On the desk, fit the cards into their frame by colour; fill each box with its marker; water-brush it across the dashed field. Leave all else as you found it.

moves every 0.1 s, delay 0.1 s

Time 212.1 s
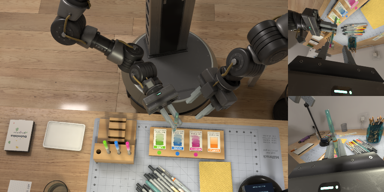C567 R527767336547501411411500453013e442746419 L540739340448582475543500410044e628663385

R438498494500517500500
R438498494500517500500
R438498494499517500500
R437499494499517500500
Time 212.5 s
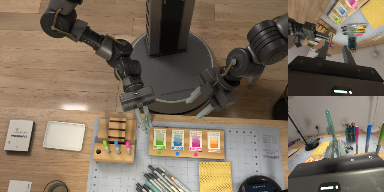C567 R500766334524501403403500476013e433743426 L540739340448582475543500410044e628663385

R438498494500517500500
R437498495500517500500
R440498494500517500500e489494506
R448499490500515500500
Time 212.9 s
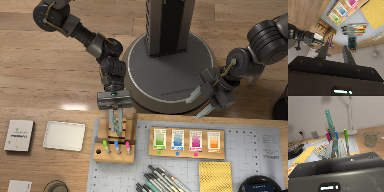C567 R476766332502501400400500498013e427741431 L540739340448582475543500410044e628663385

R458499482500512500500
R475500475
R488502471
R497505477
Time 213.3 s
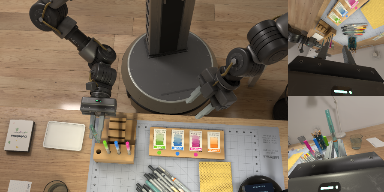C567 R464765326491500400400500509013e426740429 L539739340449582475544500410044e628663385

R499509486
R500513495
R501515498
R501513500
